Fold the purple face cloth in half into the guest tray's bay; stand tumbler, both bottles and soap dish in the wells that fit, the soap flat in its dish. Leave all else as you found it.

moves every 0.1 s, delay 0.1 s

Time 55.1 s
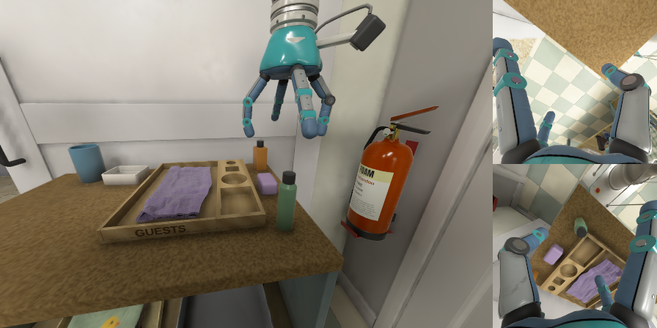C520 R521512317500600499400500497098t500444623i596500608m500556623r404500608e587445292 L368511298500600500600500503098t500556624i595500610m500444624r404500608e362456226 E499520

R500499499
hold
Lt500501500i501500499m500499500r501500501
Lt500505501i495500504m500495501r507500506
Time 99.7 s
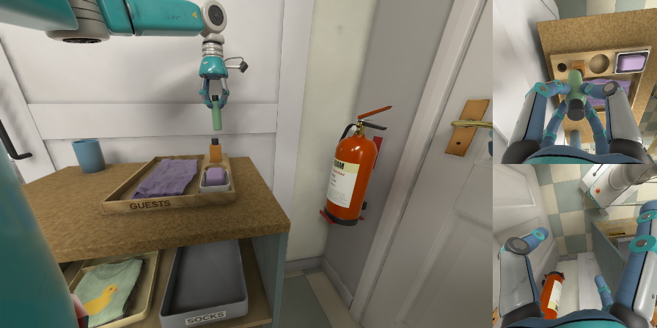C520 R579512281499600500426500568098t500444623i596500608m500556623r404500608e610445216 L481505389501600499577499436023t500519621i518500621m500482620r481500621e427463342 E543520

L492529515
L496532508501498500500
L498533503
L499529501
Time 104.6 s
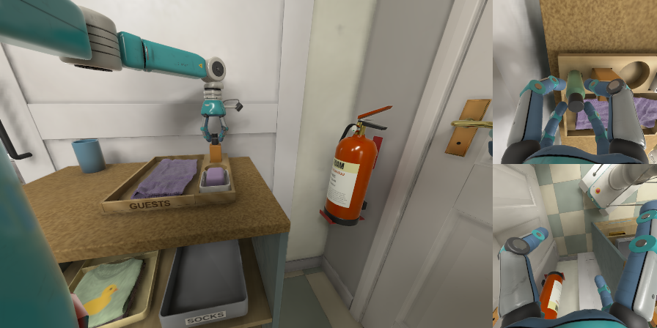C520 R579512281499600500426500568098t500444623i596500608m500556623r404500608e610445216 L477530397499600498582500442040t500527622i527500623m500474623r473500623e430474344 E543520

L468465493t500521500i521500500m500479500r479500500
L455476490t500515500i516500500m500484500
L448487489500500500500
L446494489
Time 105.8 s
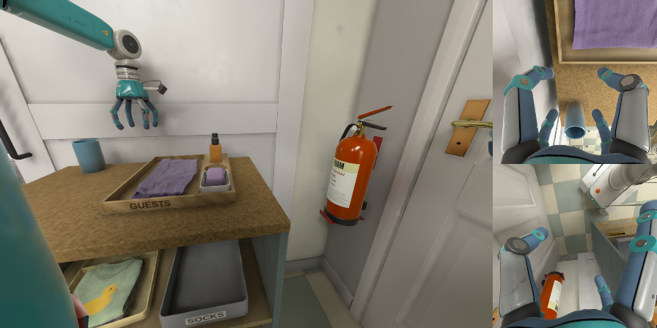C520 R579512281499600500426500568098t500444623i596500608m500556623r404500608e610445216 L416519385499600499582500442085t500549623i549500623m500451623r451500623e395453318 E543520

L446501489
L446502489
L449502490
L453504491e495500492
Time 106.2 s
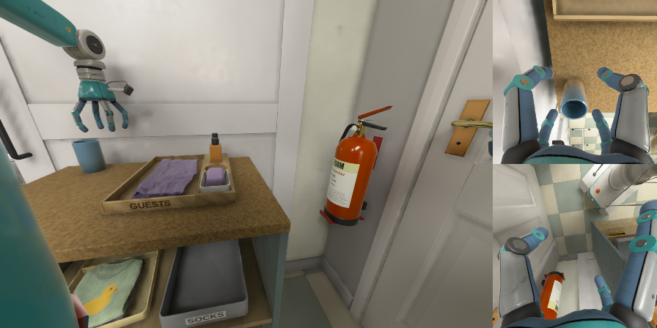C520 R579512281499600500426500568098t500444623i596500608m500556623r404500608e610445216 L393520380499600499582500442085t500549623i549500623m500451623r451500623e391447311 E543520

L465506493
L477509495
L487508497500500500500
hold
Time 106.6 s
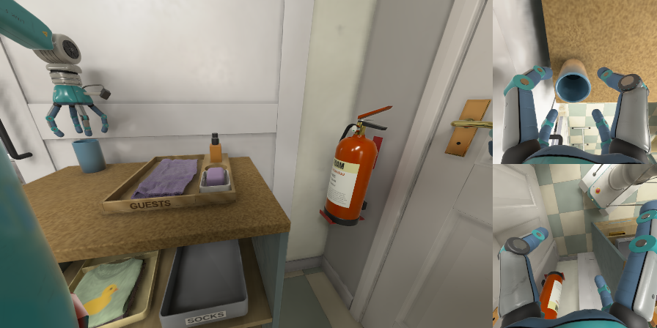C520 R579512281499600500426500568098t500444623i596500608m500556623r404500608e610445216 L379523378499600499582500442085t500549623i549500623m500451623r451500623e390448309 E543520

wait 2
L500499500
Lt500499500i499500500m500501500r501500500
L499505501t500495500i495500500m500505500r505500500
L498514502501500499500
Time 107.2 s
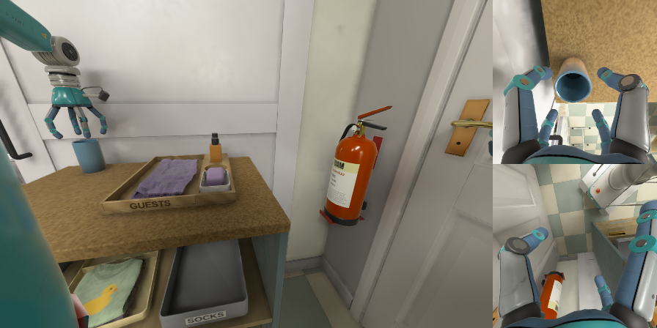C520 R579512281499600500426500568098t500444623i596500608m500556623r404500608e610445216 L379524378499600499582500442084t500549623i549500623m500451623r451500623e390448309 E543520

L498519502t500495500i495500500m500505500r505500500
L498520501t500495500i495500500m500505500r505500500
L499514500t500499500i499500500m500501500r501500500
Lt500495499i493500499m500508499r508500499
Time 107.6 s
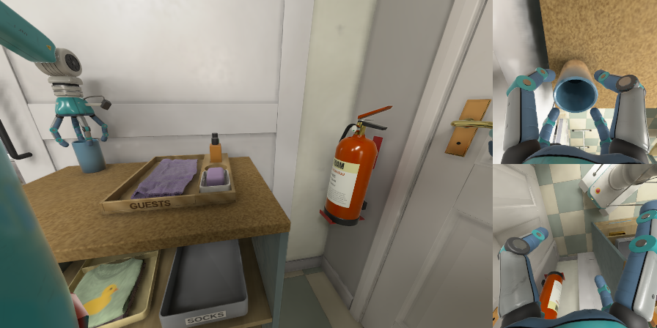C520 R579512281499600500426500568098t500444623i596500608m500556623r404500608e610445216 L378531379500600500582500442074t500544623i544500623m500456623r456500623e391450312 E543520

Lt500498500i497500500m500502500r502500500
L500499499t500494499i492500499m500508499r508500499
Lt500497500i497500500m500503500r503500500
Lt500496500i495500500m500505500r505500500
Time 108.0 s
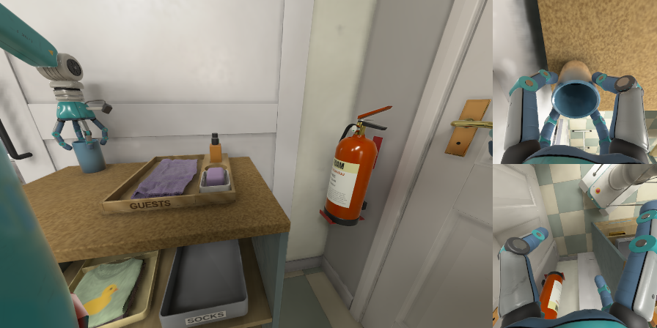C520 R579512281499600500426500568098t500444623i596500608m500556623r404500608e610445216 L378533379500600500582500442065t500540623i539500623m500461623r461500623e391451313 E543520

Lt500500501i499500500m500500501r501500500
Lt500494500i491500499m500508499r509500499
Lt500489498i483500496m500516496r517500496
Lt500486496i479500494m500520494r521500494
hold
Lt500487496
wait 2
L501487500
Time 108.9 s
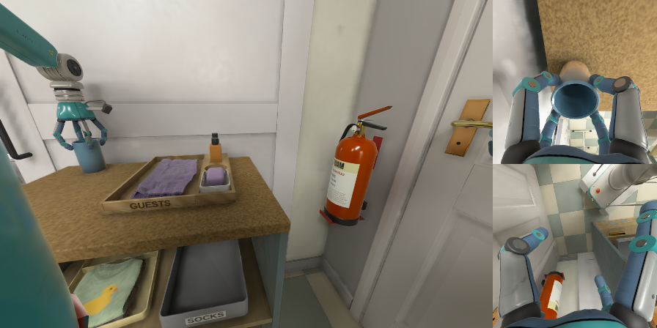C520 R579512281499600500426500568098t500444623i596500608m500556623r404500608e610445216 L378533379500600500582500442057t500536623i536500623m500466623r464500623e391451313 E543520

L505475499
L519468497
L535468495
L546473495
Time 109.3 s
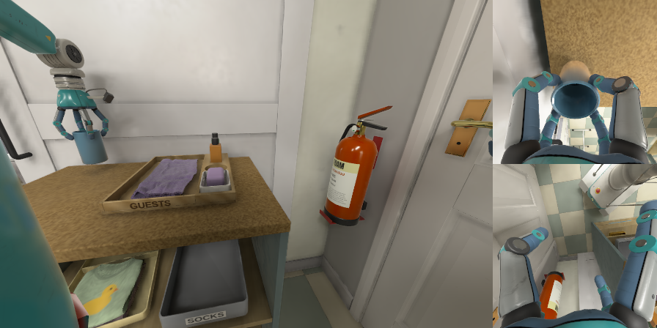C520 R579512281499600500426500568098t500444623i596500608m500556623r404500608e610445216 L384524378500600500582500442057t500536623i536500623m500466623r464500623e390448310 E543520

L551481494
L554487493
L555489493
L555490493500500500500
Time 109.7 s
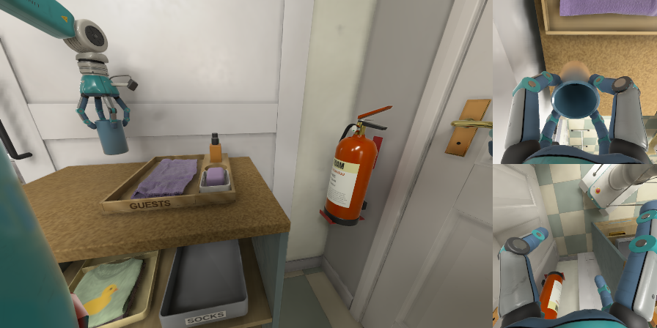C520 R579512281499600500426500568098t500444623i596500608m500556623r404500608e610445216 L406516376500600500582500442057t500536623i536500623m500466623r464500623e390444306 E543520

L555491494
L555491494
L555490493
L555490493500500500500
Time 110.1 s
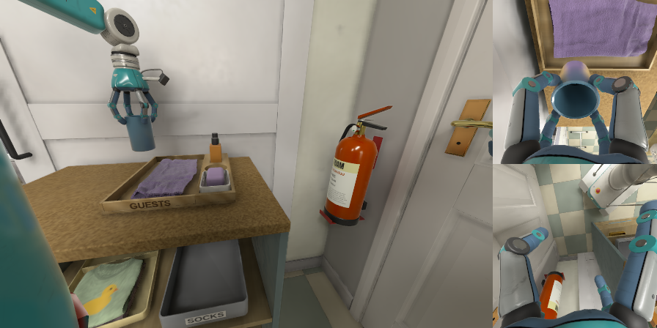C520 R579512281499600500426500568098t500444623i596500608m500556623r404500608e610445216 L430513373500600500582500442057t500536623i536500623m500466623r464500623e392446311 E543520

L554490494
L554490494
L555491494
L555493493e527521531
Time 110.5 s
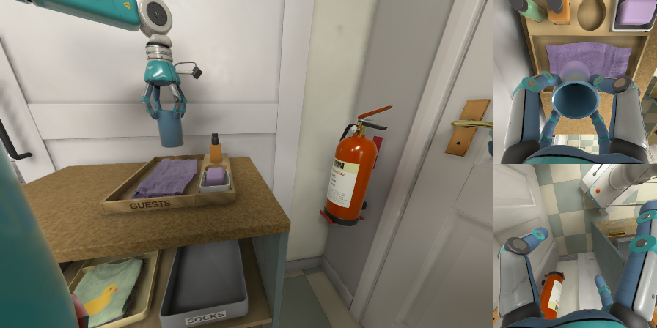C520 R579512281499600500426500568098t500444623i596500608m500556623r404500608e610445216 L454509371500600500582500442057t500536623i536500623m500466623r464500623e397454321 E543520

L553496493e531517529
L547503494
L539513495
L527522497
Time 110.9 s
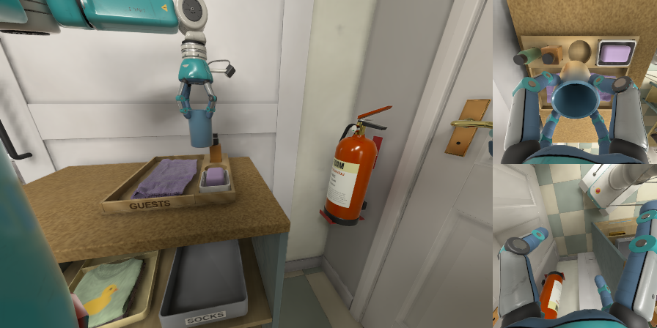C520 R579512281499600500426500568098t500444623i596500608m500556623r404500608e610445216 L476510368500600500582500442057t500536623i536500623m500466623r464500623e410462334 E543520

L516527498
L507527498
L502522498
L499512499
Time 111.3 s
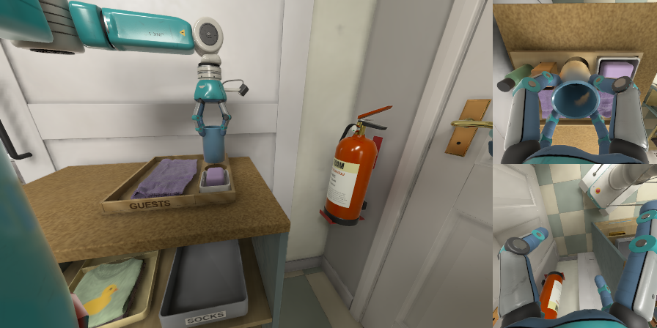C520 R579512281499600500426500568098t500444623i596500608m500556623r404500608e610445216 L482522367500600500582500442057t500536623i536500623m500466623r464500623e416468338 E543520

hold
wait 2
L500498499
L500500498
L501503497
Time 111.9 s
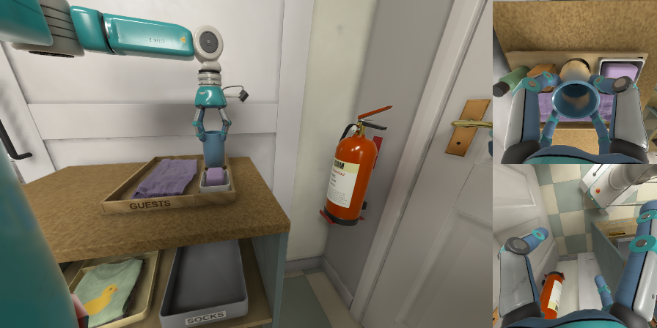C520 R579512281499600500426500568098t500444623i596500608m500556623r404500608e610445216 L482524367500600500582500442057t500536623i536500623m500466623r464500623e415469338 E543520

L501504497
L500503498
L499503499
L499504499
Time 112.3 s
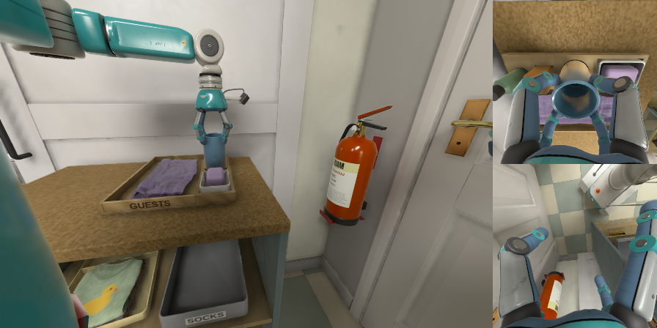C520 R579512281499600500426500568098t500444623i596500608m500556623r404500608e610445216 L483526366500600500582500442057t500536623i536500623m500466623r464500623e415470338 E543520

L499504499
L500504500m500517495
L500503500
L499503499
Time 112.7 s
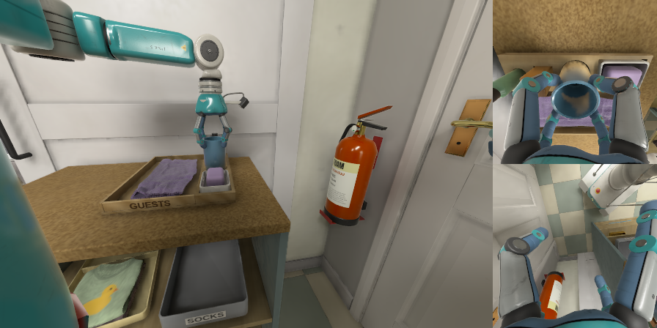C520 R579512281499600500426500568098t500444623i596500608m500556623r404500608e610445216 L483529367500600500582500442057t500536623i536500623m500466623r464500623e415471339 E543520

L499504499
L499504499
L500503499
hold
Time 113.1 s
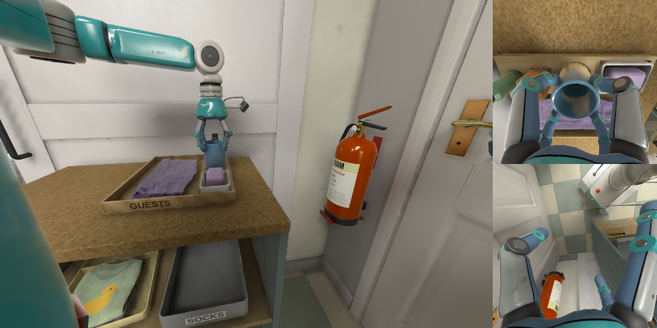C520 R579512281499600500426500568098t500444623i596500608m500556623r404500608e610445216 L483532367500600500582500442057t500536623i536500623m500466623r464500623e415472339 E543520

hold
L500498500
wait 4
L499499499t500493499i490500498m500509499r510500498
Lt500501500i499500500m500501500r501500500
Lt500502500i501500500m500499500r499500500
Lt500503500i503500500m500498500r497500500
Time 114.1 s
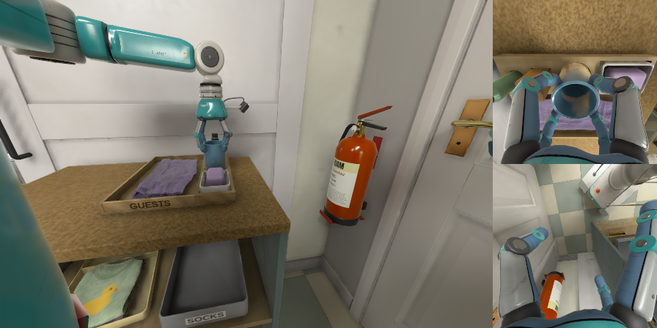C520 R579512281499600500426500568098t500444623i596500608m500556623r404500608e610445216 L483532367500600500582500442059t500537623i537500623m500465623r463500623e415472339 E543520

Lt500503500i504500500m500496500r497500500
Lt500507500i508500500m500491500r493500500
hold
hold
hold
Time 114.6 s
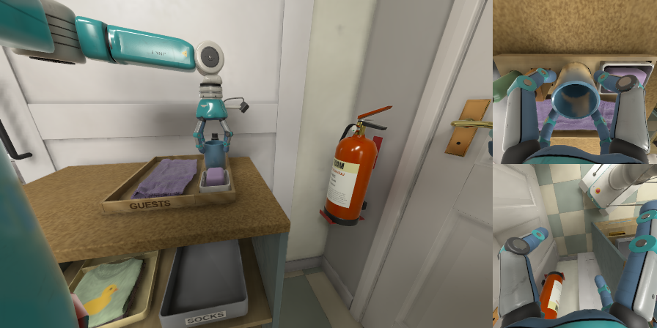C520 R579512281499600500426500568098t500444623i596500608m500556623r404500608e610445216 L483532367500600500582500442074t500544623i544500623m500457623r456500623e415472339 E543520

hold
L500494499
L500486499
L500474496t500508500i508500500m500492500r492500500
L500463490t500510500i510500500m500490500r489500500
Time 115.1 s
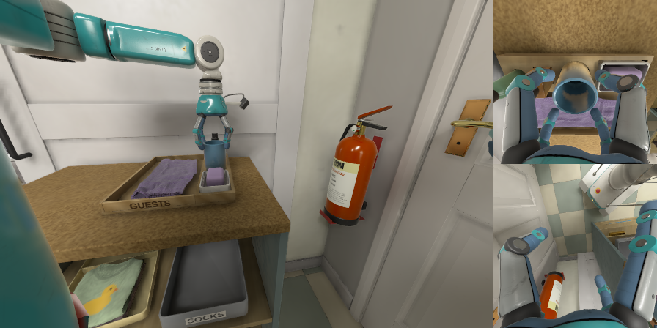C520 R579512281499600500426500568098t500444623i596500608m500556623r404500608e610445216 L483528366500600500582500442077t500545623i545500623m500455623r455500623e415471339 E543520

L502457482
L504457474
L505461469r498500500
L505467467
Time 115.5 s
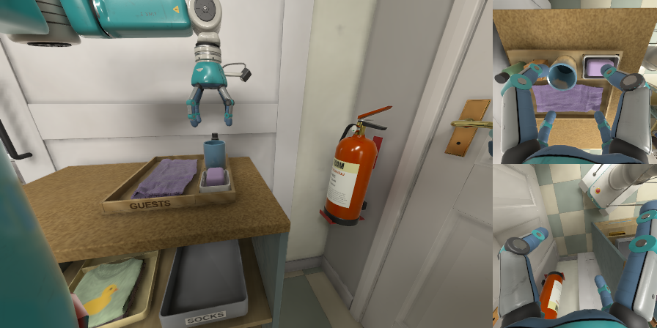C520 R579512281499600500426500568098t500444623i596500608m500556623r404500608e610445216 L484511358500600500582500442095t500555623i554500623m500446623r445500623e415465337 E543520

L504477471500499501500m500499500
L503490479
L502498488500500500500
hold
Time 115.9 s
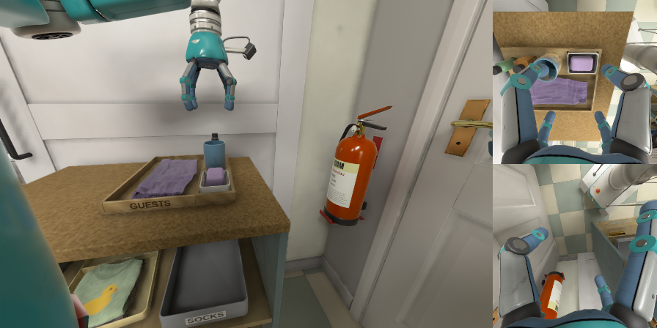C520 R579512281499600500426500568098t500444623i596500608m500556623r404500608e610445216 L486503347500600500582501443096t500555623i555500623m500445623r445500623e415462337 E543520

hold
hold
hold
hold
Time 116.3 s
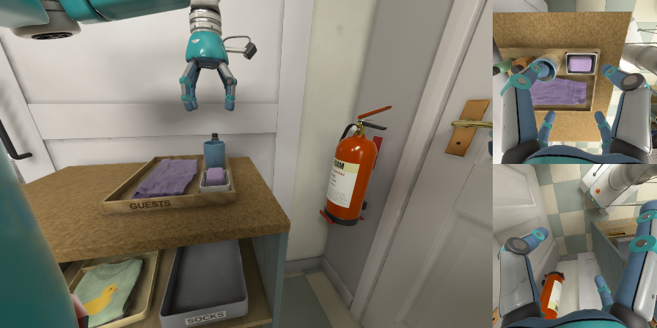C520 R579512281499600500426500568098t500444623i596500608m500556623r404500608e610445216 L486503347500600500582500443096t500555623i555500623m500445623r445500623e415462337 E543520

L499499499
hold
hold
hold
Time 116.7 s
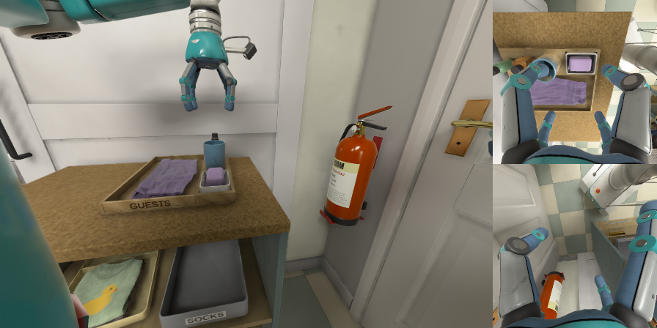C520 R579512281499600500426500568098t500444623i596500608m500556623r404500608e610445216 L486504347500600500582500443096t500555623i555500623m500445623r445500623e415462337 E543520

done
